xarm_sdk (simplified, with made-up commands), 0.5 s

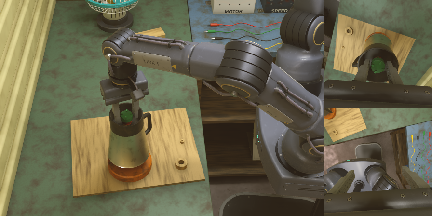R 255 -181 454, 0 0 -100, 0 -100 0, 110. L 544 149 219, 0 0 -100, 89 45 -1, 38. Base. Camera 365 1012 1108, 7 -71 -70, -99 -10 0
right.set_servo_cartesian([255.5, -180.9, 454.5, 180.0, 0.1, 0.0])
right.set_gripper_position(850)
left.set_servo_cartesian([543.8, 149.4, 218.5, -179.7, 0.1, 117.0])
left.set_gripper_position(293)
base.move(0.0, 0.0, 0.0)

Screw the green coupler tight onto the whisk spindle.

left.set_servo_cartesian([543.9, 149.2, 218.8, -179.7, 0.1, 116.9])
left.set_gripper_position(224)
base.move(-0.2, -0.1, 0.0)
